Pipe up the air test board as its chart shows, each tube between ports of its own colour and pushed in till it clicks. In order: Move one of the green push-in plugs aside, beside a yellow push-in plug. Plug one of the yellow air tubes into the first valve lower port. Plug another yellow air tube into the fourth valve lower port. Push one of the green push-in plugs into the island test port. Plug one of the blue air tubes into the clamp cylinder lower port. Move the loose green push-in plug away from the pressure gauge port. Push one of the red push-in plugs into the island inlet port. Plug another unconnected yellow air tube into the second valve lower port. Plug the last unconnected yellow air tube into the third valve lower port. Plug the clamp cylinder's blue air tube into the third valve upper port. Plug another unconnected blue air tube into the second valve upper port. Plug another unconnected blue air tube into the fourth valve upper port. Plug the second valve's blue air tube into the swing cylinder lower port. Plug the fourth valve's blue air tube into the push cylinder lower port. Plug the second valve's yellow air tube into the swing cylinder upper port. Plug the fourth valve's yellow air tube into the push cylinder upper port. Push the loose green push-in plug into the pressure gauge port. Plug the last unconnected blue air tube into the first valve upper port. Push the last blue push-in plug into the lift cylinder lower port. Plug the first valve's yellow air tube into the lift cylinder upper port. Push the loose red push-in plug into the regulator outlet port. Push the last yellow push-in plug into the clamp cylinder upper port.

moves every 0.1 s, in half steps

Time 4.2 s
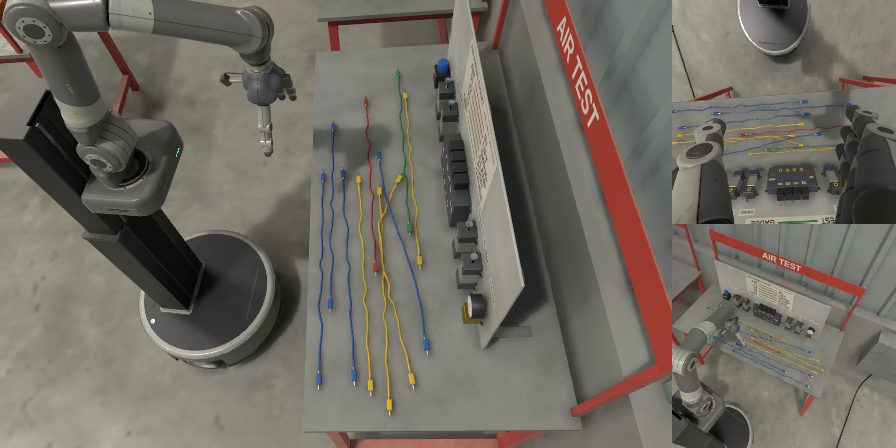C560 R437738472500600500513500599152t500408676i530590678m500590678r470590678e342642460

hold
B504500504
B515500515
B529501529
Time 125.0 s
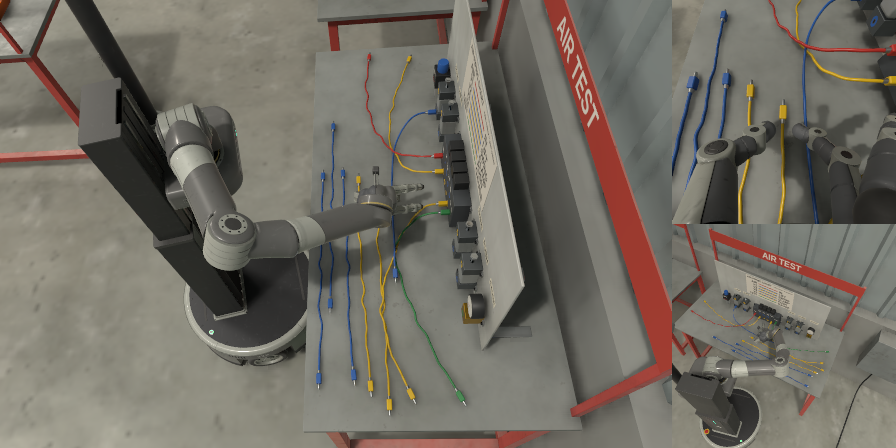C560 R502824466505575566600500492021t500477676i530625657m500521678r470625656e420727380

R500508516
R502518530
R502526536
R502530532
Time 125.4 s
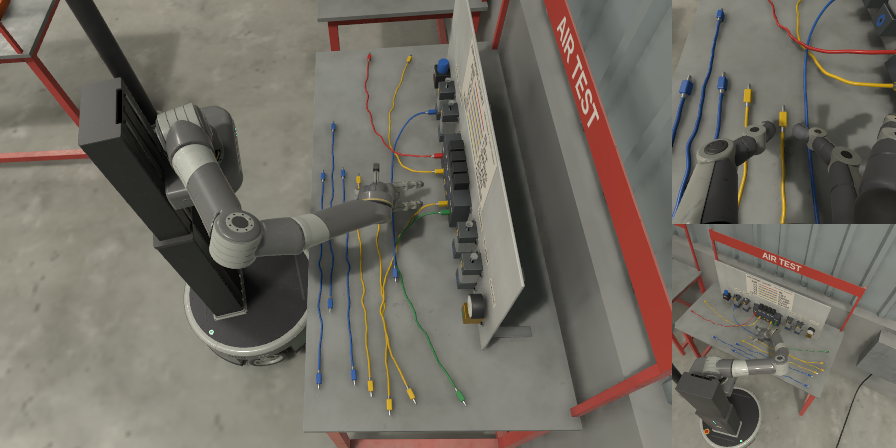C560 R502828472505575566600500492021t500477676i530625657m500521678r470625656e424729381

R500532524
R502530516
R502522508
R500516502
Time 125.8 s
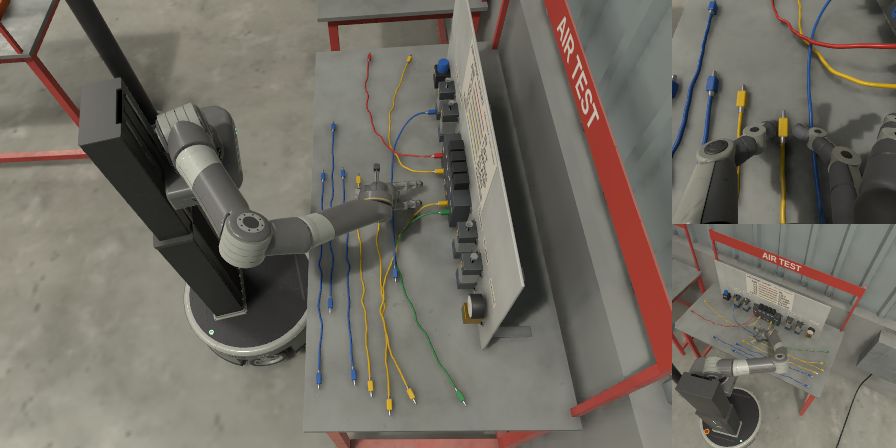C560 R502834476505575566600500492021t500477676i530625657m500521678r470625656e427733383

hold
hold
Rr500499501
hold
Rt500504500m500495499
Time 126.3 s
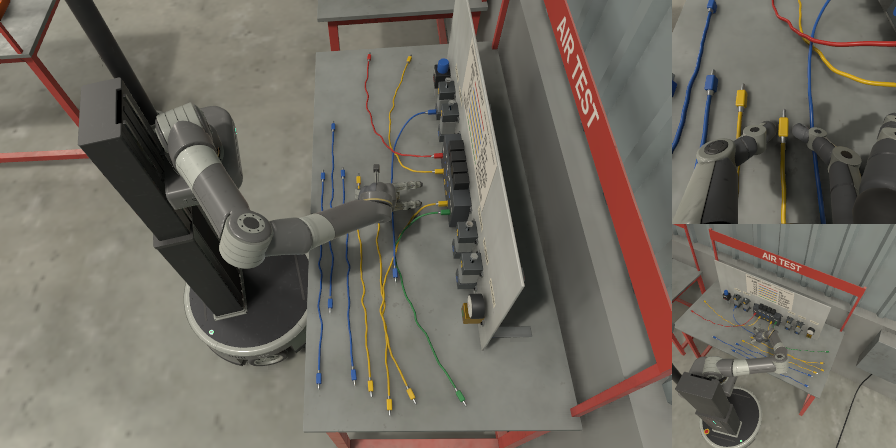C560 R502834476505575566600500492021t500477676i530625657m500521678r470625656e428733383

Rm500494499
Rt500505500m500495500
Rt500505500m500496500
Rt500505500m500496500
Rt500505500m500495500
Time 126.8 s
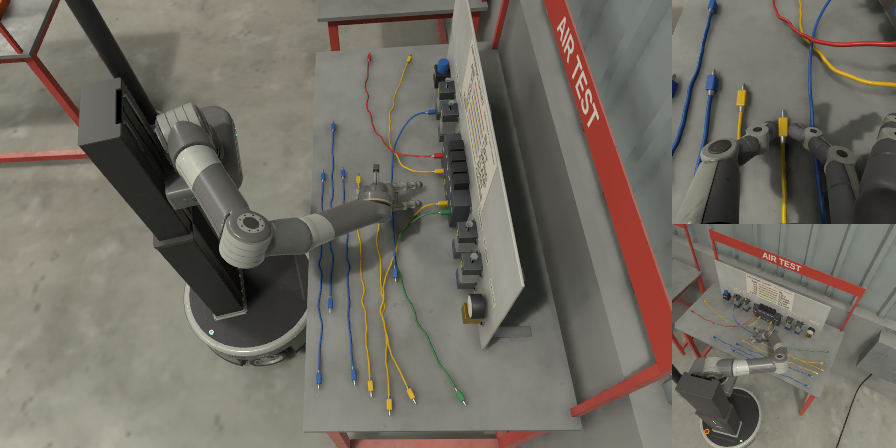C560 R502834476505575566600500492011t500481676i530625657m500515678r470625656e427733383

R502506500t500506497i500499501m500491496r500498502
Rt500518492i500496504m500474487r500494505
Rt500528485i500492507m500460475r500493506
Rt500530484i500491507m500458473r500493506
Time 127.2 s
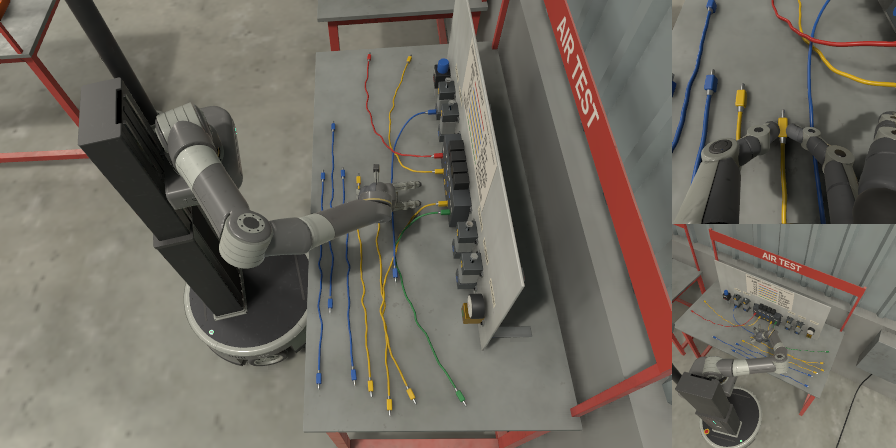C560 R502834476506575566600500492007t500482675i530620661m500513677r470623658e427733383

Rt500530484i500492507m500458473r500493506
Ri500492506r500492506
R500504500500498502500i500492505
Ri500492505r500492506
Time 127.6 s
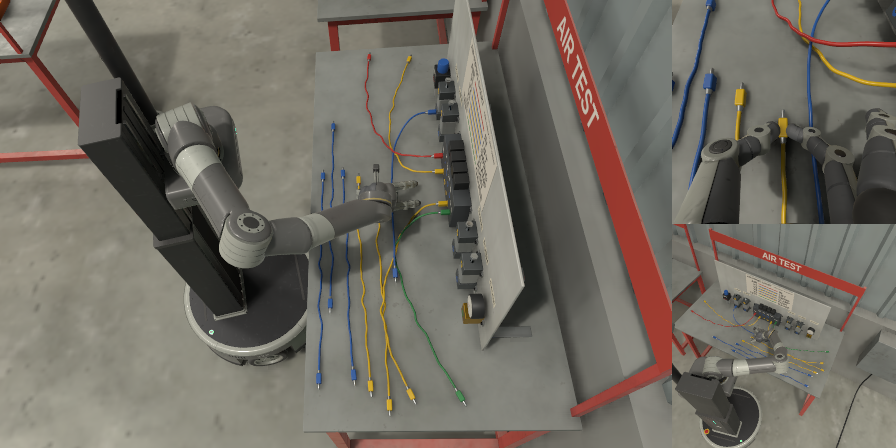C560 R503834475506575565600499492007t500483675i530609669m500513677r470621660e427733383

Ri500493504
Ri500492504r500492506
hold
Ri500517488r500508492
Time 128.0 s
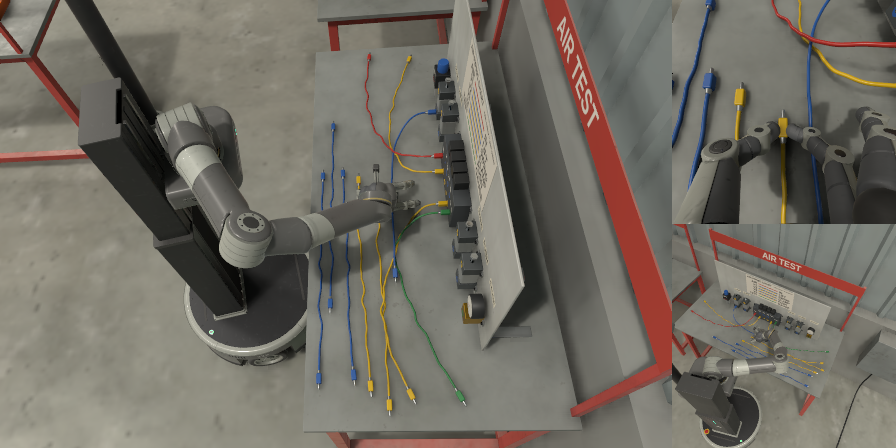C560 R503834475506576565600499492007t500483675i530601673m500513677r470620661e427733383

Ri500518489r500512488
Ri500517488r500511490
Ri500511491r500504496
Rr500499501
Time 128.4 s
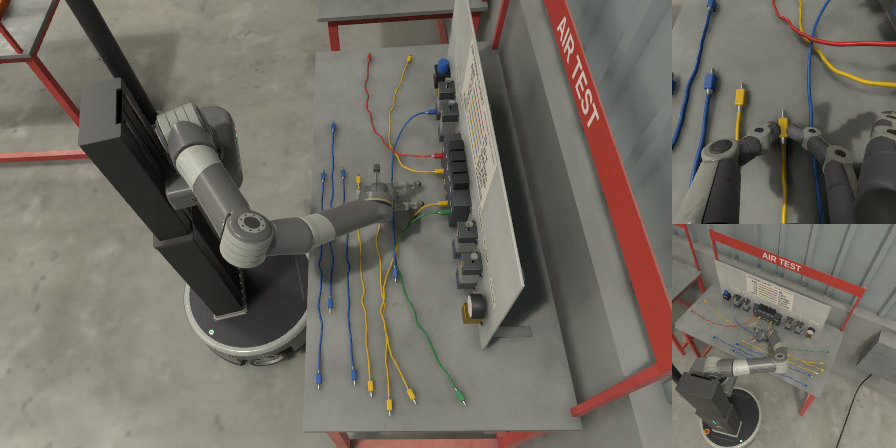C560 R503835475505575566600500493006t500483675i530622660m500513677r470630652e428733383

Rr500496504
Rr500497503
hold
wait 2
R498486502500502500500e492490496
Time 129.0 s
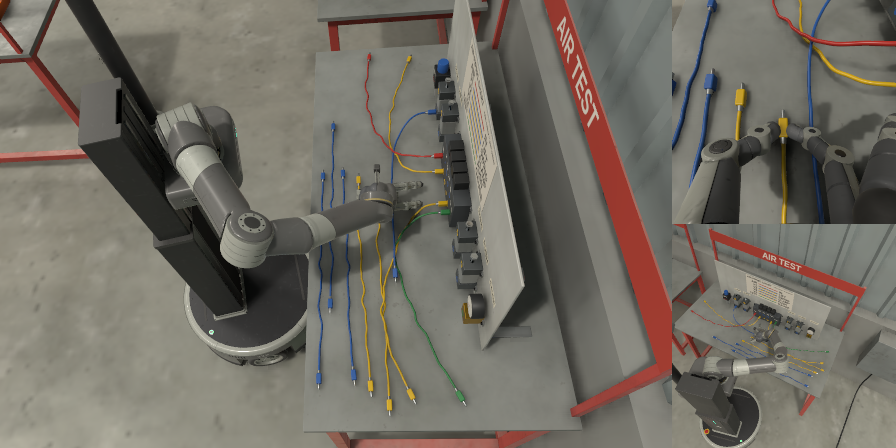C560 R503835475505575566600500493006t500483675i530626656m500513677r470626655e428733383

R500468504500504500500e490478496
R504458512500512500500e488468496
R506462520500522500500
R510474526500528500500
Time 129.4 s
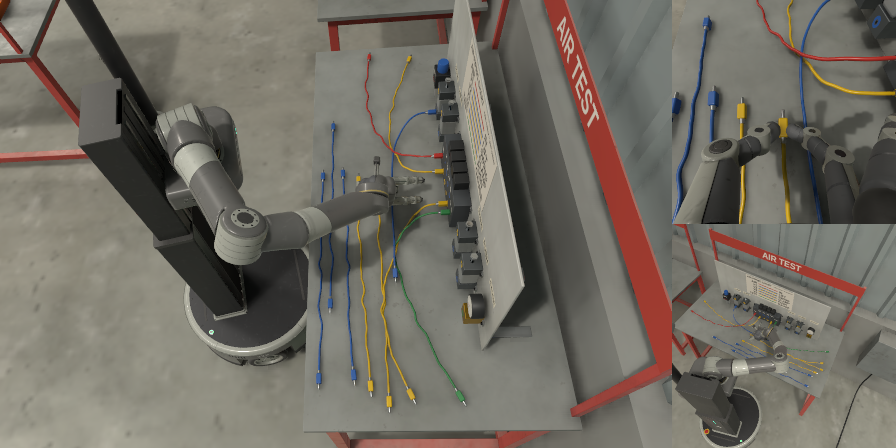C560 R503827478511575565598500483006t500483675i530626656m500513677r470626655e426726383

R512482530500532500500
R512486532500534500500
R510486530500536500500
R510486532500536500500
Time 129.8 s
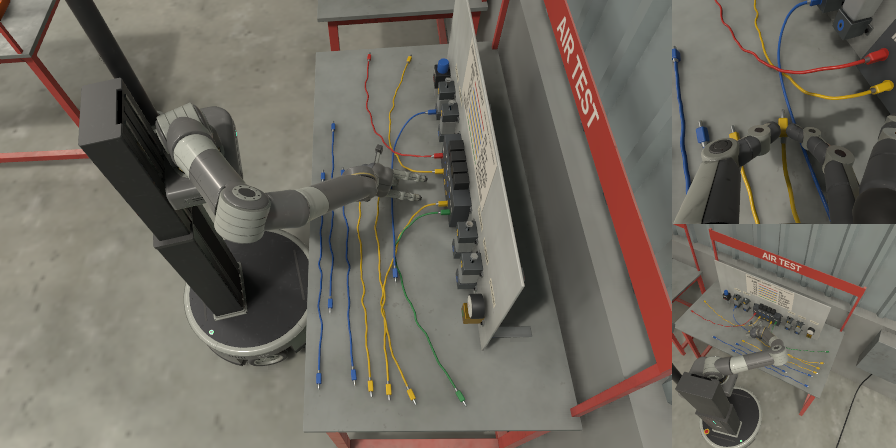C560 R506823485527576560591501458006t500483675i530626656m500513677r470626655e431711389

R512486530500534498500
R520484526500534498500
R530480516498534500500
R540470498498534498500
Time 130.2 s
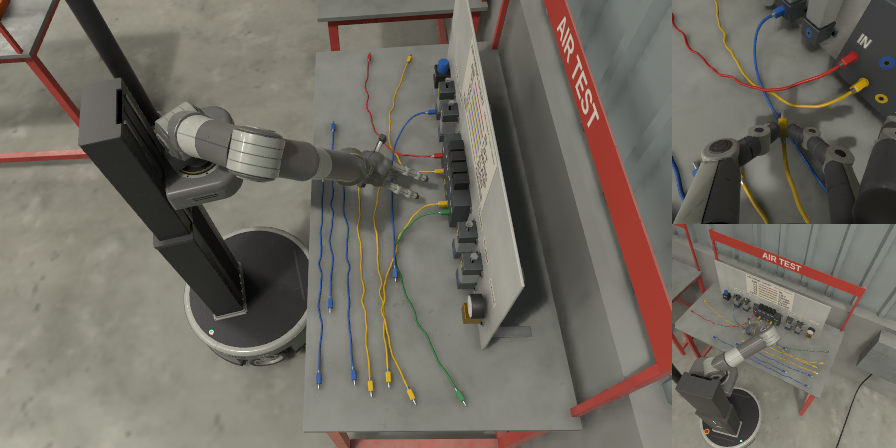C560 R511820490542576550576501435006t500483675i530626656m500513677r470626655e441689411

R544460485496534498500
R540460482496534498500
R534466486496534498500e505438602
R530480488496536498500e507450604
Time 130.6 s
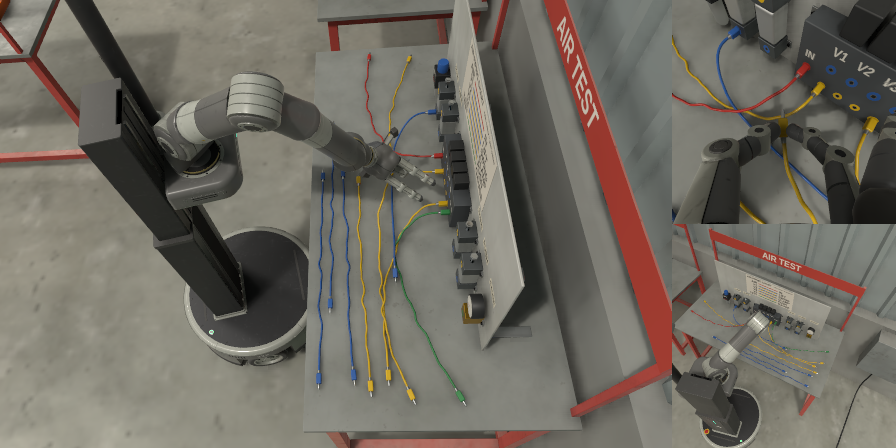C560 R520812486554576536557499418006t500483675i530626656m500513677r470626655e442674431

R528488488494536498500e509466598
R524496486494534498500e511476594
R524500488494534498500e513484592
R526506490494536500500e513494590
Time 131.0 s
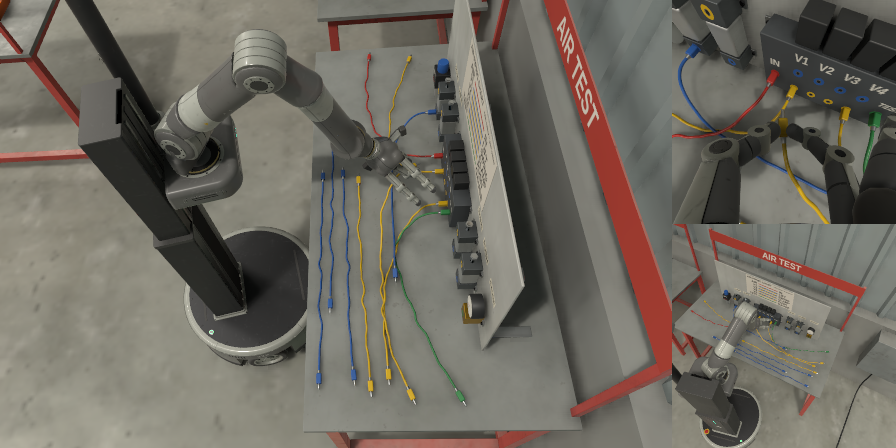C560 R527810483563575518533496406006t500483675i530626656m500513677r470626655e445669450

R530510488494536500500e515502588
R536516488496534500500e521512588
R540524488496534500500e525524588
R540538492494530500500e531538576
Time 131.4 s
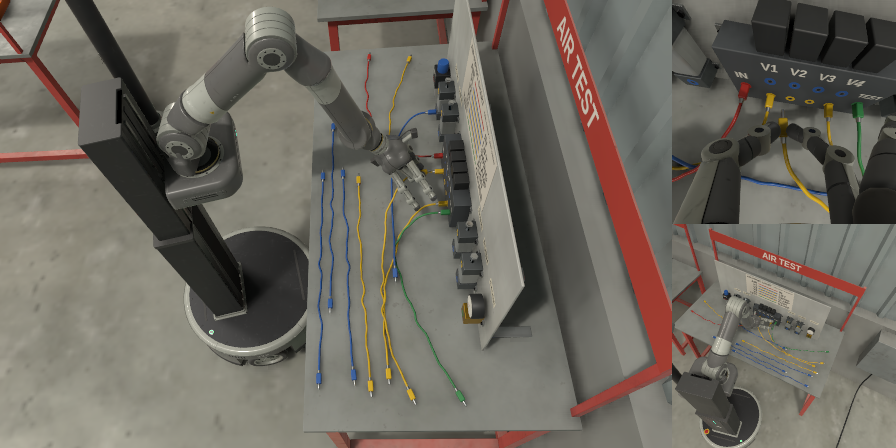C560 R535813479566575500507494400006t500483675i530626656m500513677r470626655e449672467

R536550494494524502500e537548564
R528548496496514502500e533544544
R518540500498508500500
R506524500
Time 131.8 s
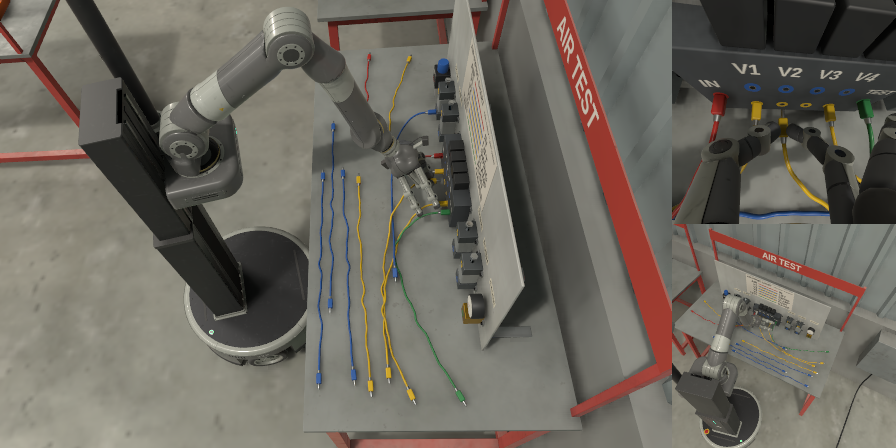C560 R542822478565575490494491401006t500483675i530626656m500513677r470626655e456681477

hold
R500502500
hold
hold
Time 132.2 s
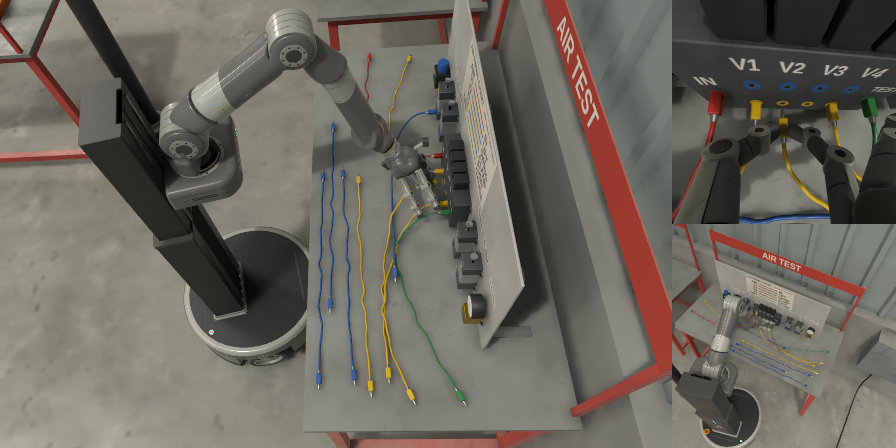C560 R542823478565575489494491401006t500483675i530626656m500513677r470626655e456681477

hold
hold
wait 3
R506500502502506500500
R512502502502510500500
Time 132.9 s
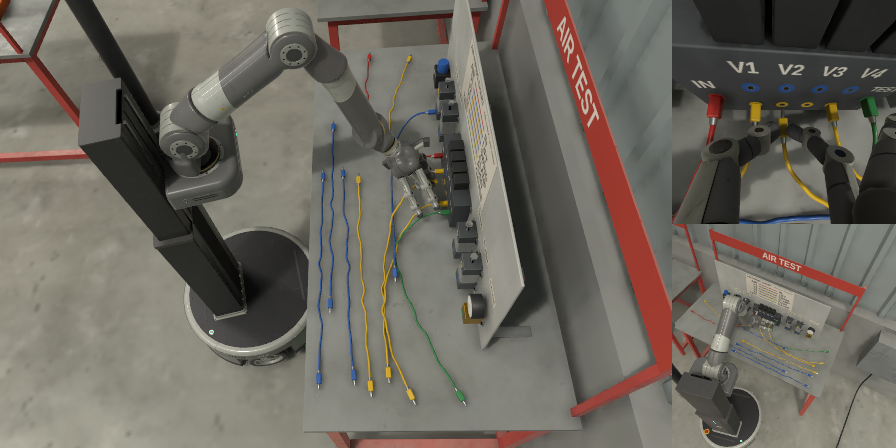C560 R543823478565575488491492401006t500483675i530626656m500513677r470626655e456682478

R512502502
R512500502500502498500
R512500500
R510500500
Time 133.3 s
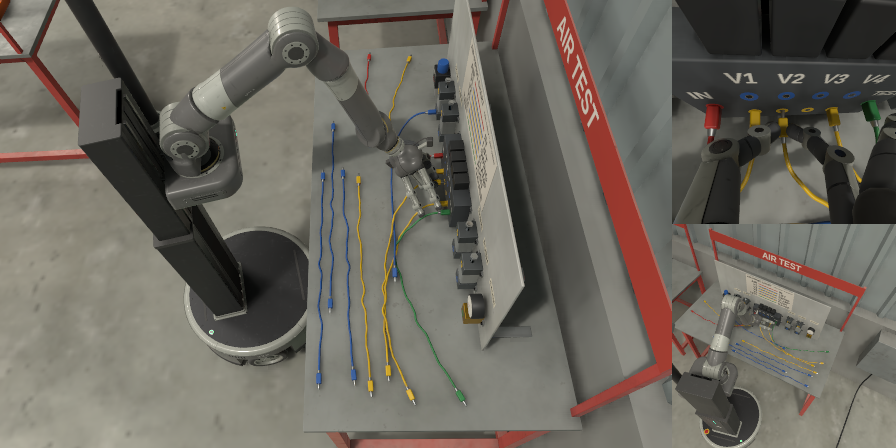C560 R545823479565575486488492401006t500483675i530626656m500513677r470627654e457683481

R508500502
R510500500
hold
hold
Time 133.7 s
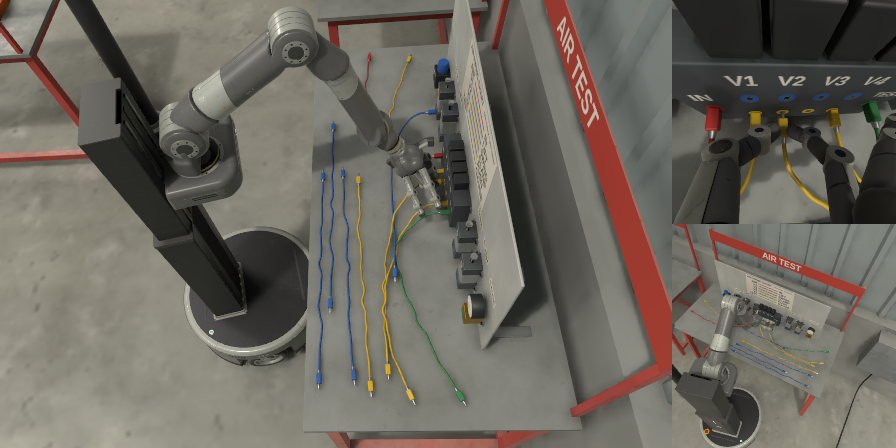C560 R545823479565575486488492401006t500483674i530626656m500513677r470627654e457683481

hold
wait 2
R514502500
R522502500
R526502500
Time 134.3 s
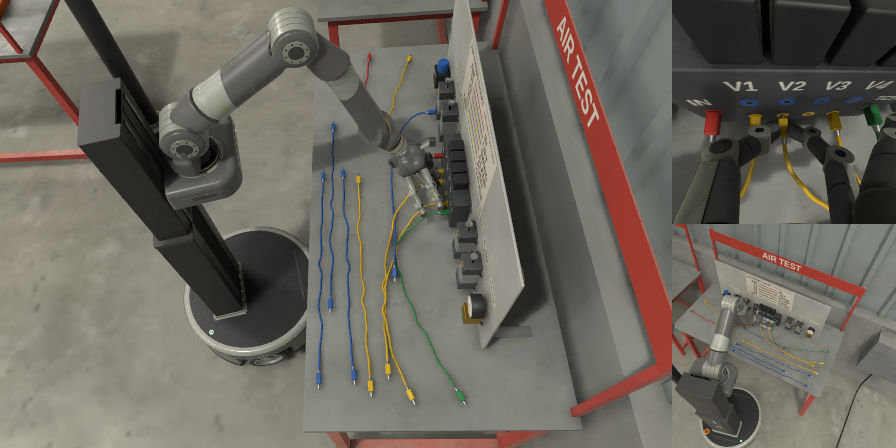C560 R547823479564575486488492401006t500484674i530626656m500513677r470628654e457684481

R524504500
R524502500
R526502500
R526502500
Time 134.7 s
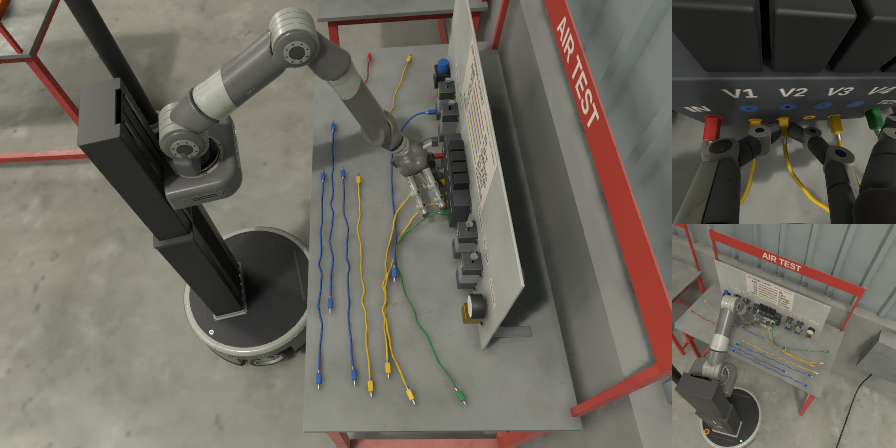C560 R548823479564575486487492401006t500484674i530626656m500514677r470628653e458685482

hold
R518502500
R516502500
R510502500
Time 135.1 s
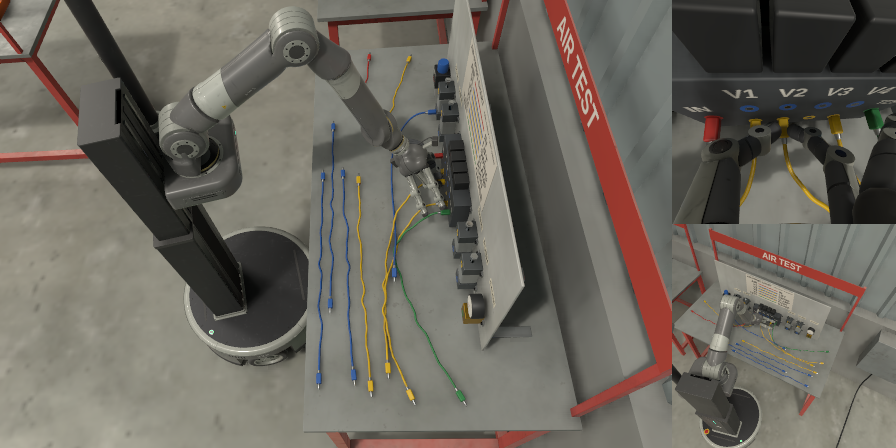C560 R548823479564575485487492401006t500484674i530626656m500514677r470628653e458685483

R504502500
R500502500
R496502500
hold
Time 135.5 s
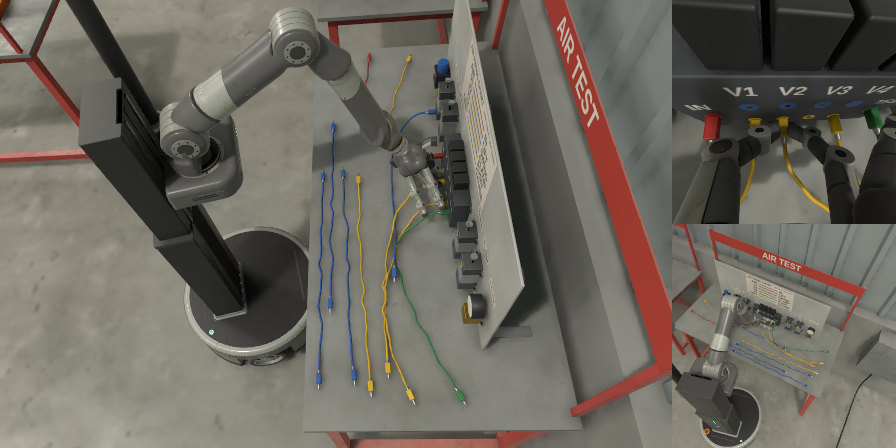C560 R548823479565575486488492401006t500484674i530626656m500514677r470628653e457684482

hold
Rt500504499i500499501m500481491r500496504
R500500500t500491502m500509501r500495505
Rt500490502m500511501r500495505
R502500502t500490502m500511501r500495505
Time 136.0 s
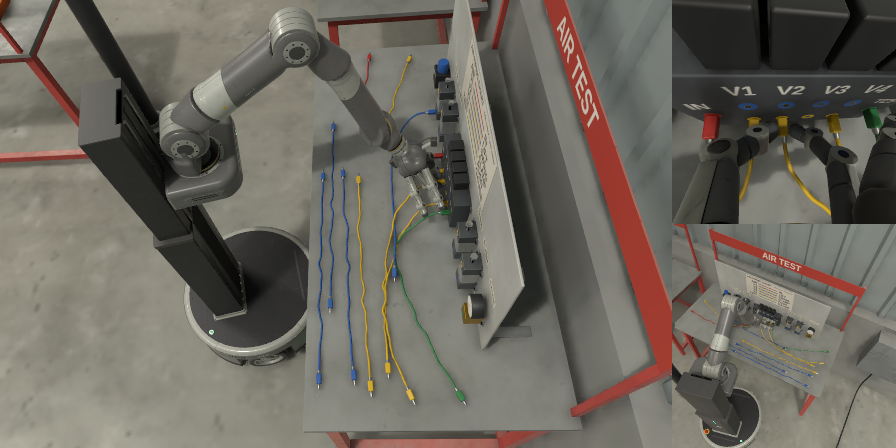C560 R547823478565575486488492401015t500480675i530625656m500519678r470626655e457684482

Rt500491502m500505500
R500496504t500492502m500499500r500496504
R492484502500500500500t500492502m500497500
R480470498500504500500t500493502r500496503
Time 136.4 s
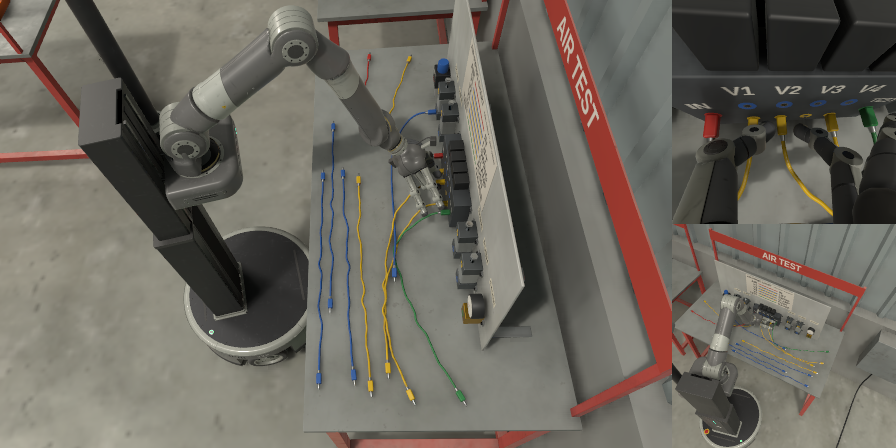C560 R547821478564575485487492401024t500475676i530625657m500523678r470624658e456682482

R466460484500512500500
R456456465500518500500t500501500r500501499
R449464443502524500500t500504499r500504497
R447476427502528500500t500505499
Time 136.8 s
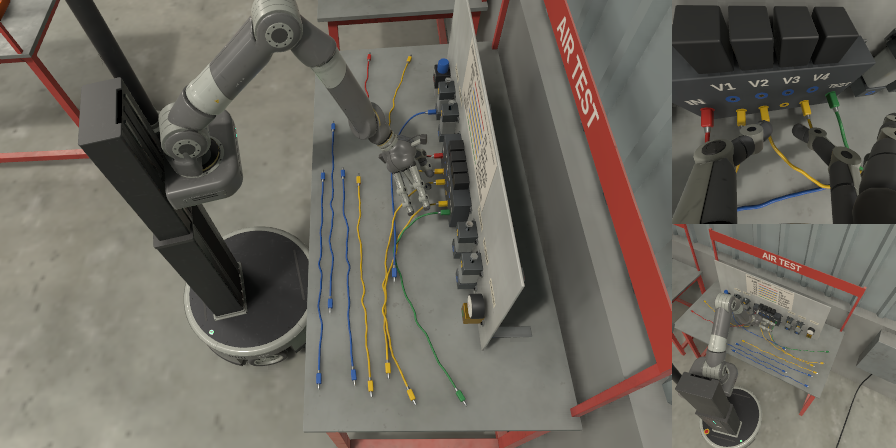C560 R537813471562575478474493404025t500473677i530625657m500521678r470623658e449674484

R451486415500530500500
R455492409500530500500
R459494408500530500500
R463496406500528500500
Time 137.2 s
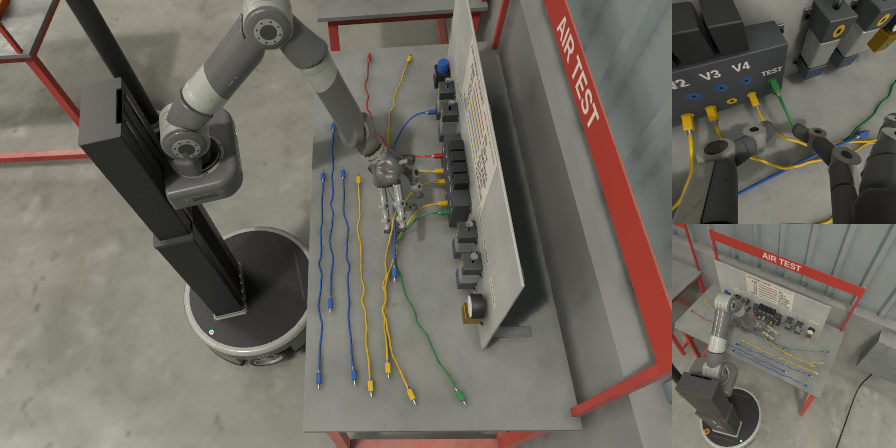C560 R526810451556575465453494412022t500476676i530625657m500521678r470625657e445670480

R467498404500528500500
R469500406500526500500
R471500404500526500500
R471500404502526500500
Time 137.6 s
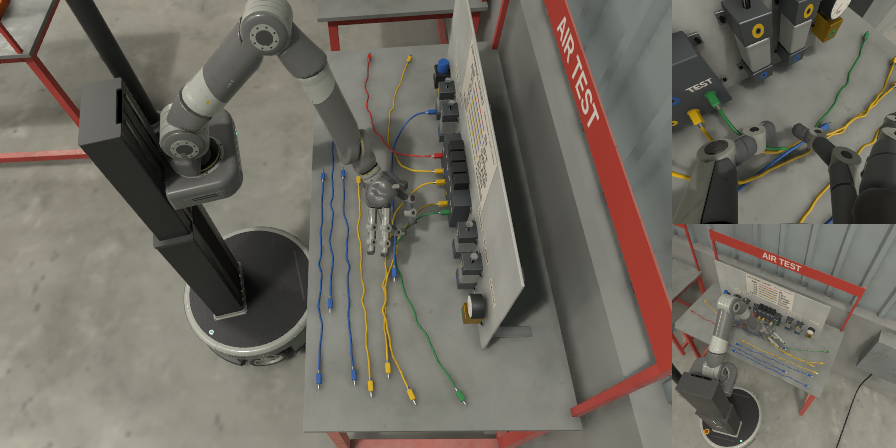C560 R519810429548575455436495423022t500476676i530625657m500521678r470625657e446669475

R473500402500526500500
R475500404500526500500
R475500404500526498500
R473500402500524498500
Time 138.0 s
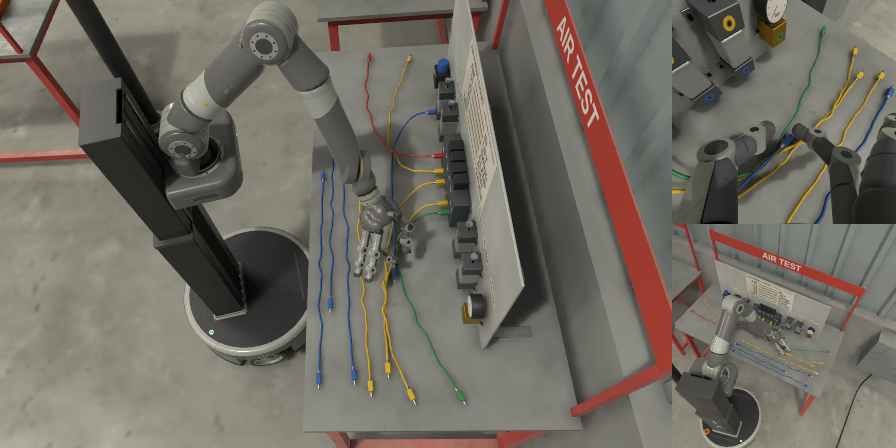C560 R513810407539575447422496438022t500476676i530625657m500521678r470625657e448671468

R473500404500524500500
R473500404500526500500
R473500404500526498500
R473500404500526498500
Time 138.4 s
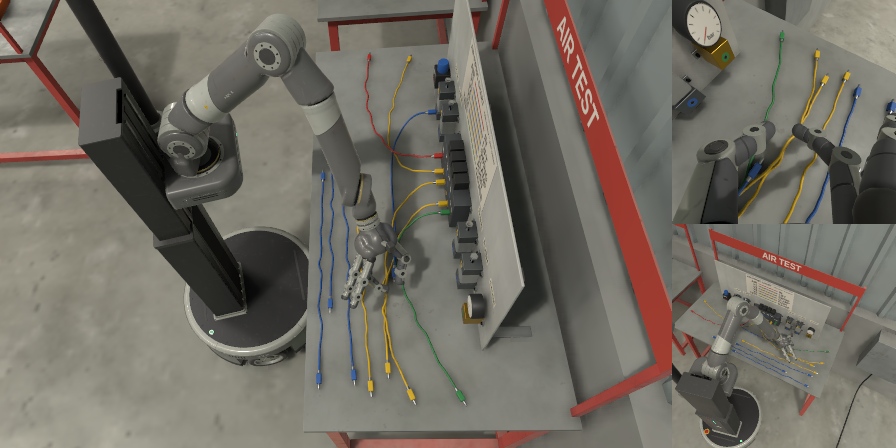C560 R506810385528575441411497454022t500476676i530625657m500521678r470625657e451674463

R473502404500526500500e524530486
R473506406500526500500e526534480
R473512406500528498500e519530454
R473516404500530498500
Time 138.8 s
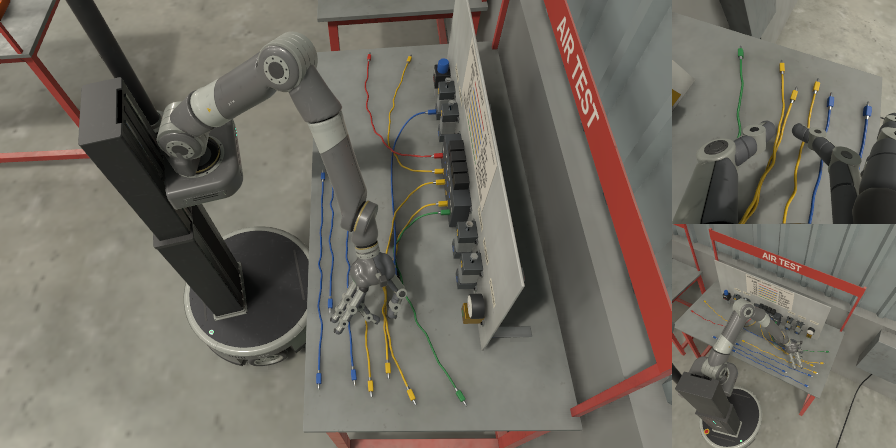C560 R500812364516575436404498474022t500476676i530625657m500521678r470625657e456681457

R471522406500532498500
R471526412500532498500
R475530426500528498500e499534420
R481534440500524498500
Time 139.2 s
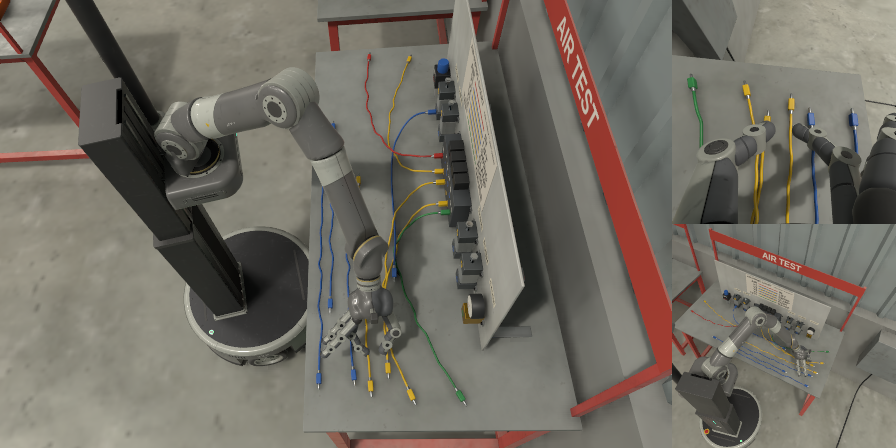C560 R494817346503576435400499495022t500476676i530625657m500521678r470625657e456688437

R488534460500520498500
R494530480500514500500
R496516492498506500500
hold
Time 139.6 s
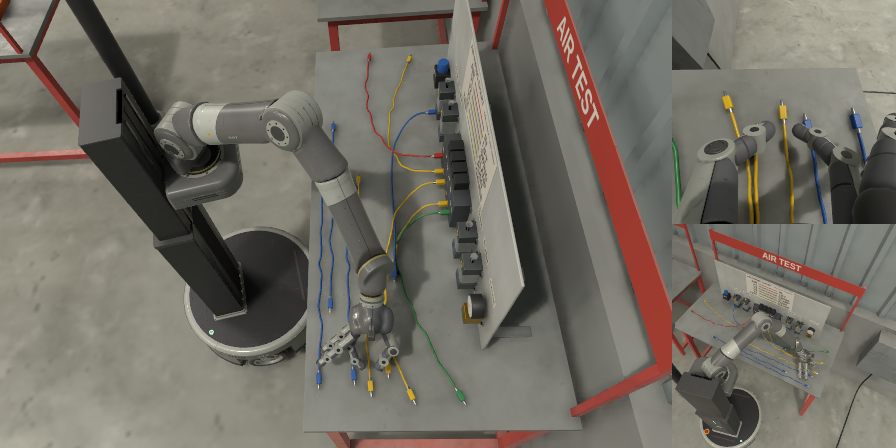C560 R491824338494576435400500509022t500476676i530625657m500521678r470625657e457694431

R500498502500500500500
hold
hold
R500508486
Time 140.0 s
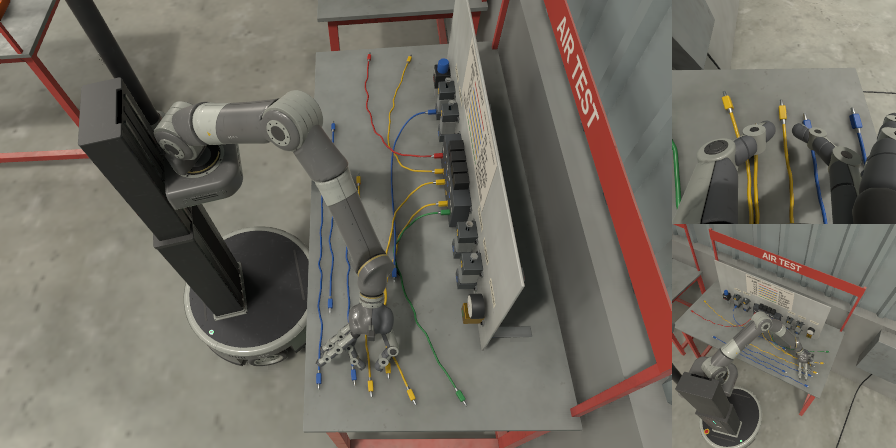C560 R491824338494576435400500509022t500476676i530625657m500521678r470625657e457694431

R498518472
R496528466500502500500
R496532468
R498532476
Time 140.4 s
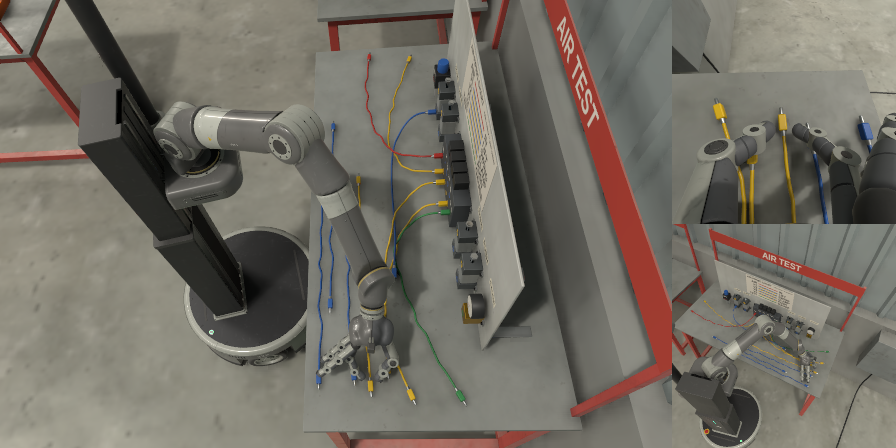C560 R491830331493576435400499510022t500476676i530625657m500521678r470625657e458700425

R500530484
R500522492
R500514496
R498510500500502498500
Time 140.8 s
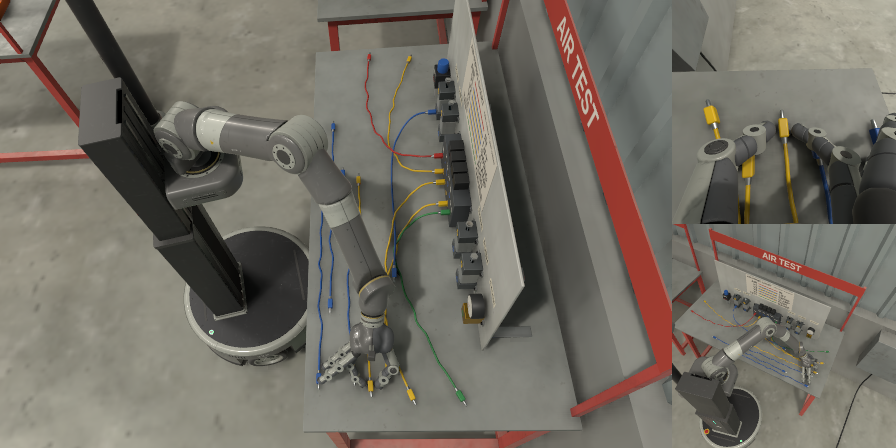C560 R491834329494575435400500510021t500476676i530625657m500520678r470625657e459705424

hold
Rr500499501
R498508502
hold
Rt500504500m500497500r500500499
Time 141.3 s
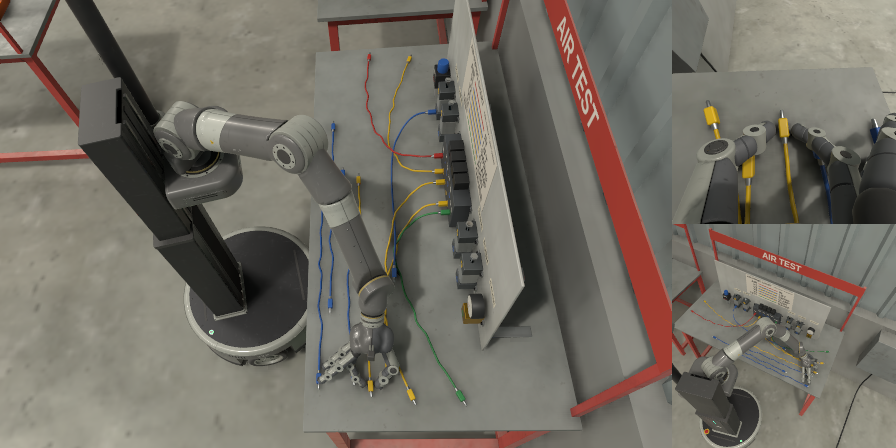C560 R491834329494575435401501510020t500477676i530625657m500520678r470625657e459705424

Rt500505500m500496500
Rm500495500
Rt500506500m500495500r500501499
Rt500506500m500495500
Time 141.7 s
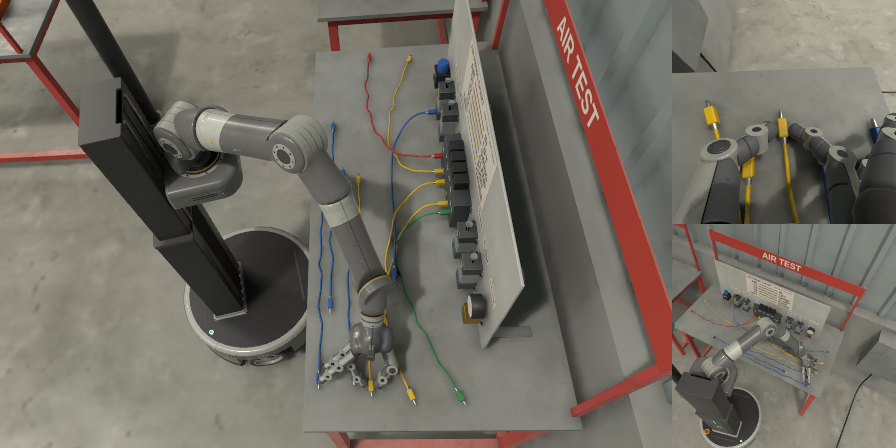C560 R491834329493575435401500510013t500479676i530625657m500516678r470623658e459705424

Rt500503500m500499500
Rt500512495i500498502m500483492r500499500
Rt500523489i500494505m500467482r500496503
Rt500531483i500491508m500456472r500493506
